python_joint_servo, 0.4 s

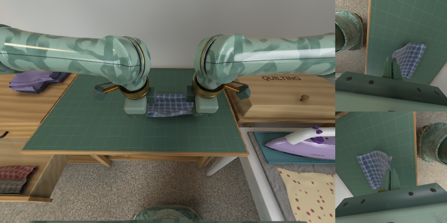R joints 109 32 -93 123 118 -106 35, 437 -93 961, 21 1 -98, -98 0 -21, 2. L joints 111 29 -95 122 118 -104 35, 434 78 959, 21 0 -98, 98 -1 21, 2. Torso joints 256. Base. Head 0 52. Camera 176 0 1284, 62 0 -78, 0 -100 0
right.servo_j([1.911, 0.560, -1.618, 2.145, 2.062, -1.846, 0.604])
right.gripper.move(0.002)
left.servo_j([1.943, 0.502, -1.657, 2.122, 2.061, -1.809, 0.616])
left.gripper.move(0.002)
torso.move(0.256)
base.move(0.000, 0.000, 0.000)
head.move(0.002, 0.901)

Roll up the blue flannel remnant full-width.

right.servo_j([1.909, 0.560, -1.618, 2.143, 2.060, -1.845, 0.602])
right.gripper.move(0.001)
left.servo_j([1.942, 0.502, -1.657, 2.121, 2.059, -1.810, 0.615])
left.gripper.move(0.000)
base.move(0.026, 0.000, 0.000)
head.move(0.002, 0.902)
